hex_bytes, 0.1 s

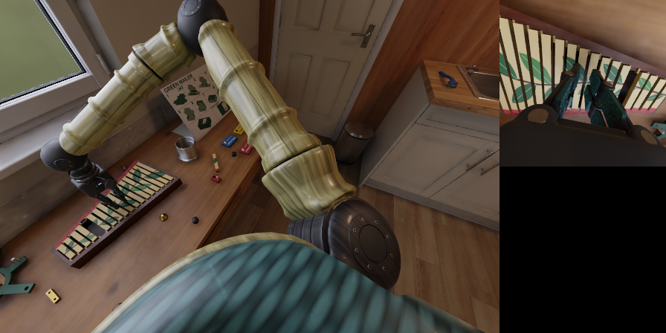R -484 567 331, 1 100 0, -56 0 -83, 19. Base. Head -46 49. Camera 1394, 0 76 65, 100 0 0

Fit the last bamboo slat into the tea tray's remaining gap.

8576D87FE80E817875D51800800800800800
